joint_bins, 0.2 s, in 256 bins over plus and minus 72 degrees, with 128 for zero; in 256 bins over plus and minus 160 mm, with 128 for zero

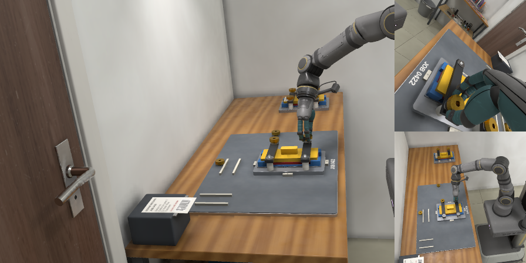R joints 20 12 -10 110 39 73 -121, 396 -74 836, 0 -1 -100, 26 96 -1, 22, tips 12 21 104, 20 55 105, 5 56 105. Torso joints 389. Base. Camera 285 1287 1338, 30 -90 -31, -95 -27 -14

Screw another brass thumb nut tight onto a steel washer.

126 113 128 145 133 102 156 22 128 128 128 128 128 128 128 128 128 128 128 128 128
